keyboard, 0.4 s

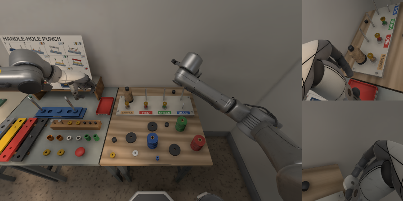R 220 496 586, -7 99 10, 71 -2 70, 13, tips 16 30 122, 18 71 124, 7 48 68, -11 46 61. L -299 426 413, 1 100 0, -71 0 -71, 12, tips 16 -31 122, 18 -71 123, 7 -47 80, -11 -43 71. Base. Head 0 48. Camera 649, 0 75 67, 100 0 0

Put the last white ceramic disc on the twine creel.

R> a13 f14 s53 q15 x13
